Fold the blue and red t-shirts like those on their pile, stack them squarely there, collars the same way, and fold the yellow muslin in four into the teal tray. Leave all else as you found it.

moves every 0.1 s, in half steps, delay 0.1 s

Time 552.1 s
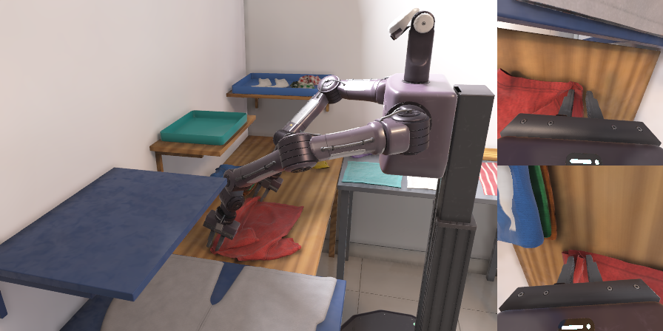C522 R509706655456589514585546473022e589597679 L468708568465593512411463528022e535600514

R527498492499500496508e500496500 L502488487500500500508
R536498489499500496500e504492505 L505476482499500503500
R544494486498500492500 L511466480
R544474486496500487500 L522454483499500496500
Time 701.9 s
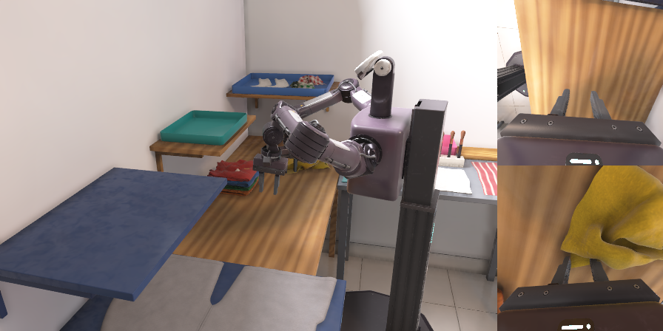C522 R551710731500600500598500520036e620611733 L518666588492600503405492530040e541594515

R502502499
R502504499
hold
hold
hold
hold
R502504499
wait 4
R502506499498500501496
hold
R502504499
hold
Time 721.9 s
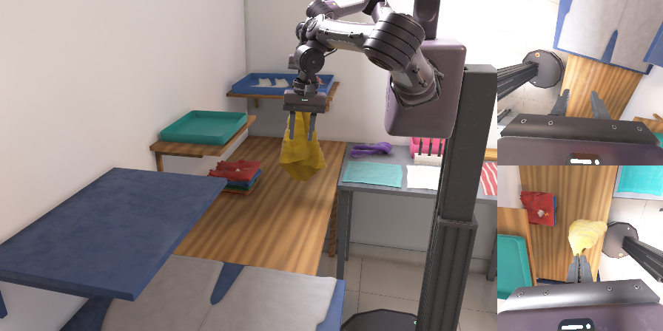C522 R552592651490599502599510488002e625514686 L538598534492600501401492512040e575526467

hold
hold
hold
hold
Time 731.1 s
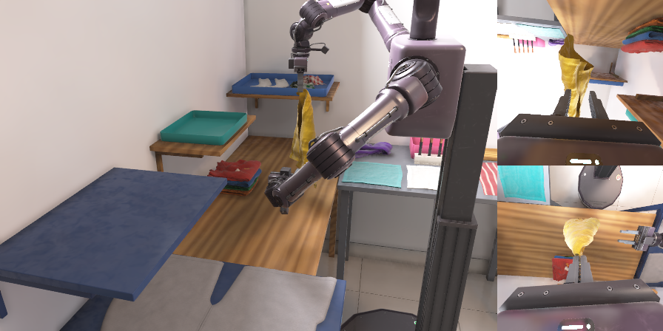C522 R552592652500600500484500401002e621511682 L540654607531505595405501531034e552594490

R504498499500514500500 L501498502502500499500
R502500499500510500500 L501500502502500499500
hold
L502498499
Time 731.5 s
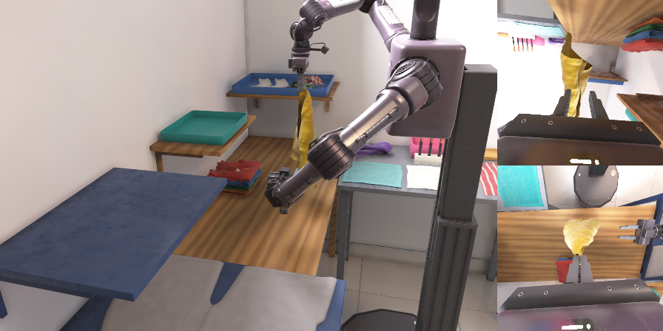C522 R552592652500600500475500403002e621511682 L540653607531504595405501531034e552595491

hold
hold
hold
hold
hold
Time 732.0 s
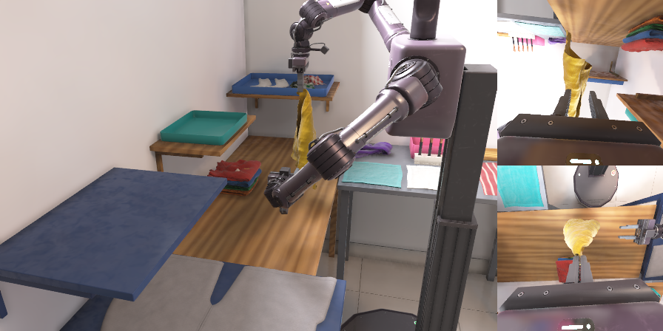C522 R552592652500600500475500403002e621511682 L540653607531504595405501531034e552595491

hold
hold
hold
R504498499
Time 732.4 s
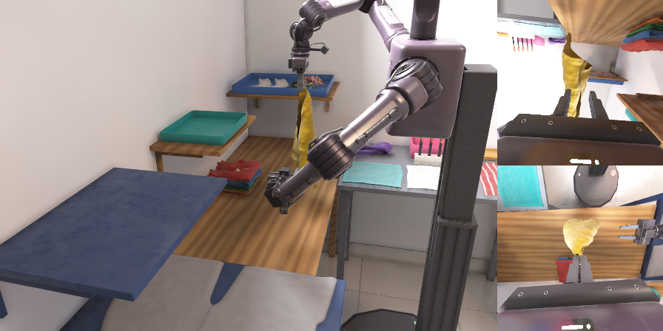C522 R552592652500600500475500403002e621511682 L540653607531504595405501531034e552595491

R503496497
hold
R503498497
hold
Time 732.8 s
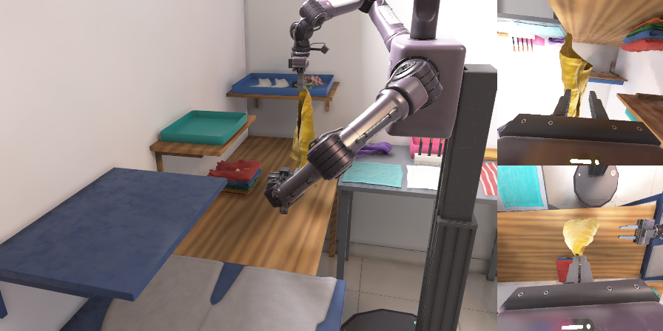C522 R552592651500600500475500403002e621511682 L540653607531504595405501531034e552595491

hold
hold
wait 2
L501498504501500502510
L499500509
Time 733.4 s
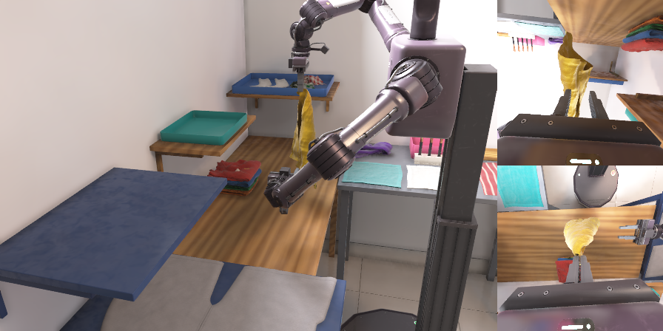C522 R552592651500600500475500403002e621511682 L540653607531504595405501531034e552595491

L497500516502498499500
L496500520
L493500525502500499500
L494500529
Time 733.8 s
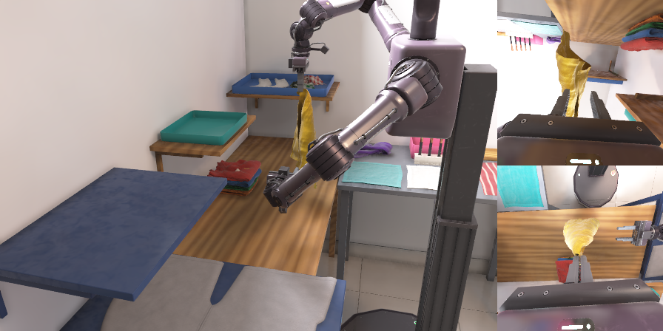C522 R552592651500600500475500403002e621511682 L539654611530503595405500530044e552596493

L496502528503500501500
L496500528e494512533
L499500530504500499500e496512533
L503500529
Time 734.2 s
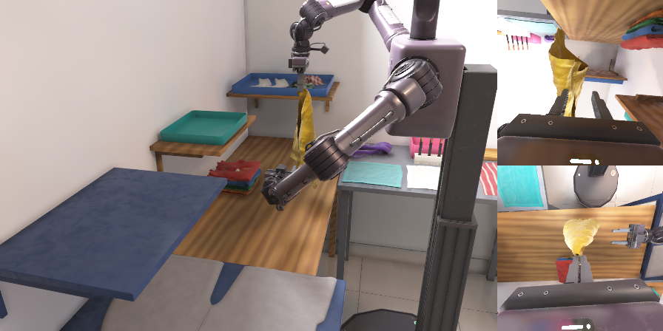C522 R552592651500600500475500403002e621511682 L537654617530501595405499530044e551599499

L506502527
L506500527
L509500529
L509500529
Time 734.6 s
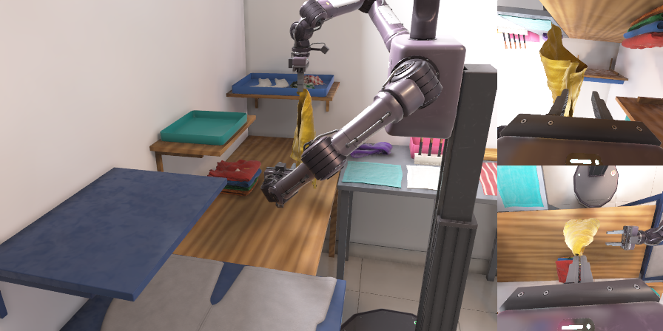C522 R552592651500600500475500403002e621511682 L538655624531500595405500531044e551601504

L510500531
L511500530
L511500528
L510500526
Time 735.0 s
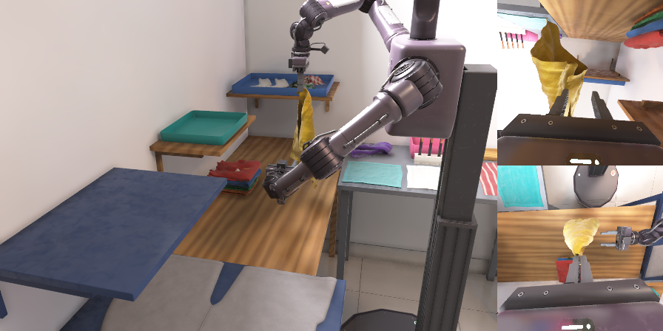C522 R552592651500600500475500403002e621511682 L540655631531500595405500531044e551603509

L512498524
L514498519
L522498510
L530498503
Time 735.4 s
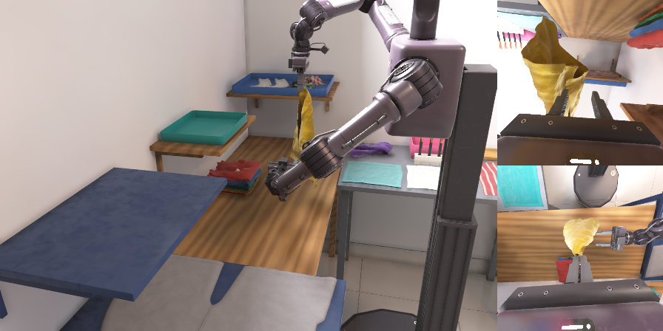C522 R552592651500600500475500403002e621511682 L542655636530500595405500530044e551604513

L529500497
L525498494
L519498494
L515498493
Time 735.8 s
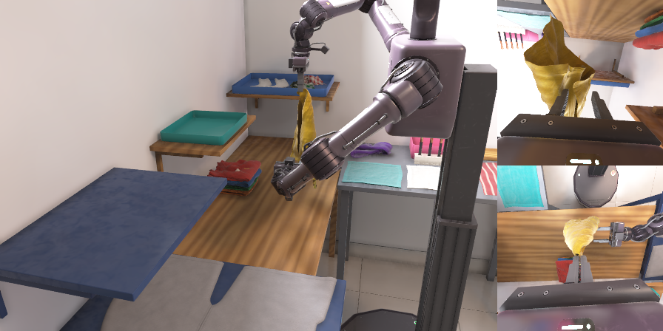C522 R552592651500600500475500403002e621511682 L547655636530500595405500530044e551605512

hold
hold
hold
hold
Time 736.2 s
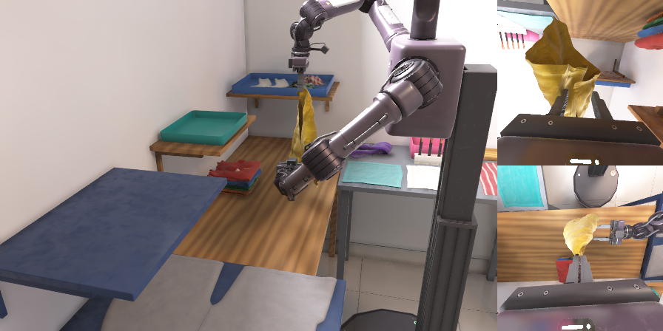C522 R552592651500600500475500403002e621511682 L549655636530500595405500530044e552605511

hold
hold
hold
hold
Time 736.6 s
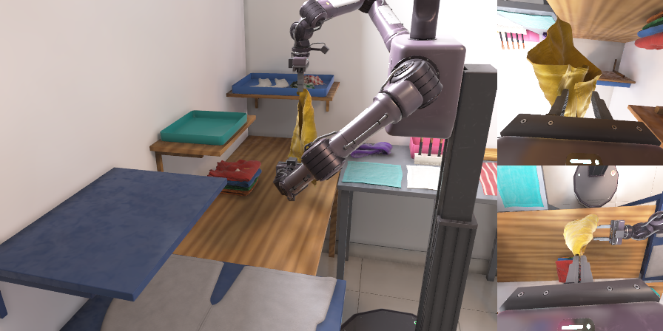C522 R552592651500600500475500403002e621511682 L549655636530500595405500530044e552605511

hold
hold
hold
hold
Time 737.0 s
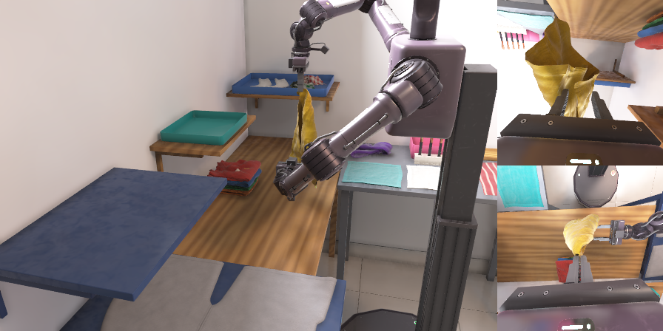C522 R552592651500600500475500403002e621511682 L549655636530500595405500530044e552605511

hold
hold
hold
L504500501
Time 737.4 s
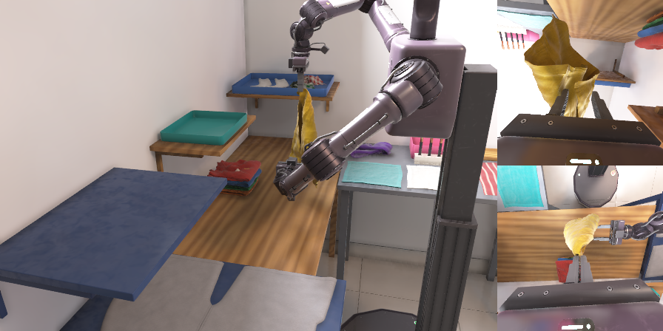C522 R552592651500600500475500403002e621511682 L549655636530500595405500530044e552605511

L506500505
L507500508
L509500510
L510502513e500502519
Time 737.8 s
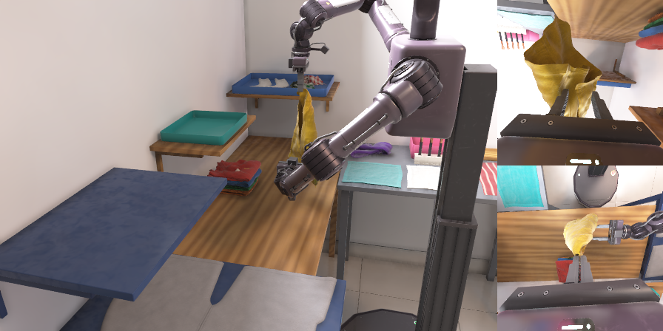C522 R552592651500600500475500403002e621511682 L550655637530500595405500530044e552605512

L512502517e500504521
L512498517e502506518
L512498517e502506518
L510498518e502506518
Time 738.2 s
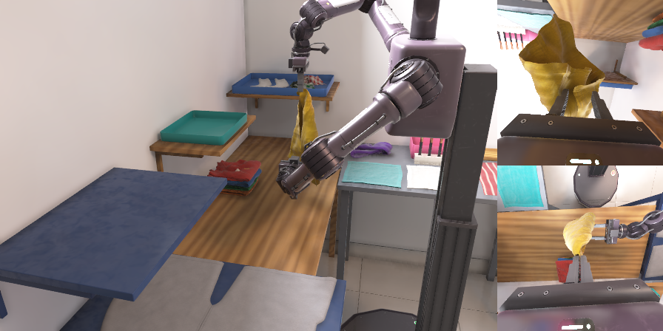C522 R552592651500600500475500403002e621511682 L552656642531500595405500531044e552606516

L509500516e502506518
L509498514e503504516
L508498512e503504516
L507498508e502504514
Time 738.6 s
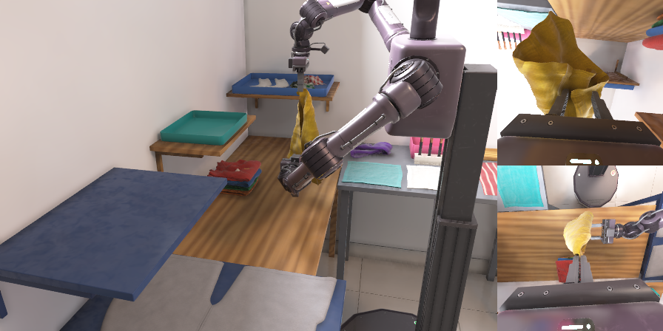C522 R552592651500600500475500403002e621511682 L554656646530500595405500530044e552607519

L506498506e501504510
Le500502508
hold
hold
